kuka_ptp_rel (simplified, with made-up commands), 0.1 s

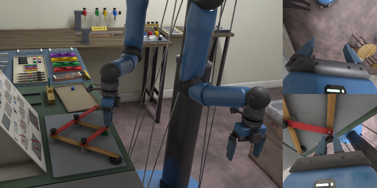R joints -41 -2 104 0 -102 -98, 341 7 880, 0 0 -100, -66 -75 0, 24. L joints 90 -10 123 0 -113 -20, 80 498 938, 0 0 -100, -94 34 0, 94. Torso joints 770. Base. Camera 925 1015 1604, -53 -72 -45, -82 56 7

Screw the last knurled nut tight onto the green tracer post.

R: PTP_REL {A1 0.64, A2 0.09, A3 -0.21, A4 0.00, A5 0.12, A6 -0.64}
R: GRIP(17.8)
